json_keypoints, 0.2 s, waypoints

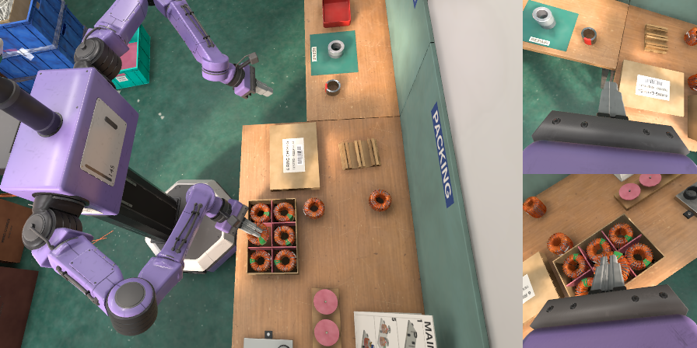R 503 -173 121, 64 -27 -72, -39 -92 0, 4. L 522 286 177, 64 6 -77, 9 -100 0, 0. Base. Camera 703 -369 1165, -17 34 -92, 98 6 -16
{"right": {"points": [426.6, -140.0, 207.6, 507.9, -161.8, 121.2, 498.6, -183.6, 121.2]}, "left": {"points": [444.8, 279.2, 269.3, 522.6, 276.3, 177.5, 520.7, 296.2, 177.5]}, "base": [0.0, 0.0, 0.000]}

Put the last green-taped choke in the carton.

{"right": {"points": [425.5, -139.7, 206.2, 507.7, -159.1, 119.9, 496.8, -184.9, 119.8]}, "left": {"points": [444.2, 279.0, 269.8, 522.1, 276.1, 178.0, 520.3, 296.0, 178.0]}, "base": [0.1, 0.0, 0.000]}
